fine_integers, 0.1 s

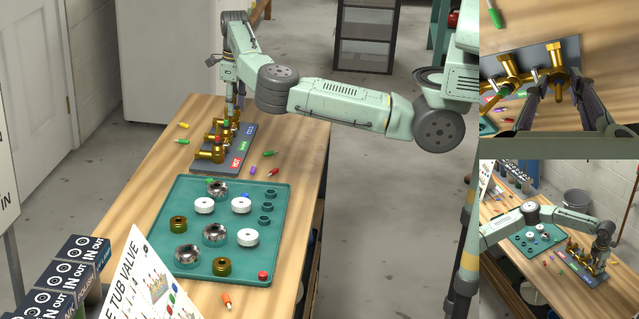R 787 -254 83, 0 0 -100, -8 -100 0, 37. Camera 205 1430 869, 28 -84 -47, -95 -32 1
78709,-25377,8288,-31373,1295,-7,3735

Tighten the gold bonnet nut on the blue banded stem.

78693,-25367,8316,-30206,8584,-13,2806
